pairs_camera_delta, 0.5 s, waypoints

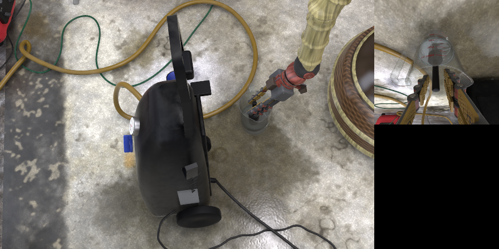R 235 -65 2027, -51 43 74, 8 88 -46, 35. Camera 1918, -7 -46 -89

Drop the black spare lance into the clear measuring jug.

position x=+3 y=-9 z=-16 rotation rx=+0.0 ry=+0.1 rz=+0.0 grip=+4
